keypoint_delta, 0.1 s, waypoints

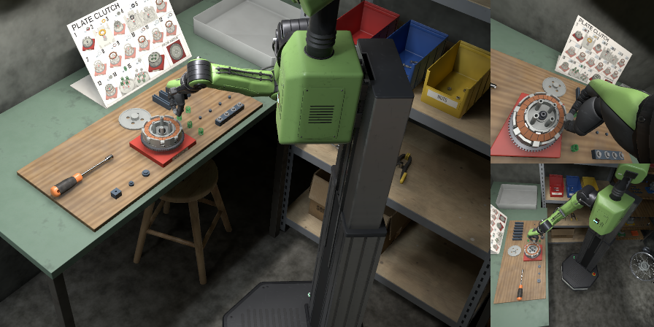R -162 1326 1631, -4 100 -3, -53 0 85, 5, tips 15 33 125, 15 61 126, 6 44 67, -10 42 59. Base. Camera 2317, 3 69 73, 100 -4 0

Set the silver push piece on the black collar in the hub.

R480500490497500505501500495t500505498i501493498m500500500r500500500 B500500500
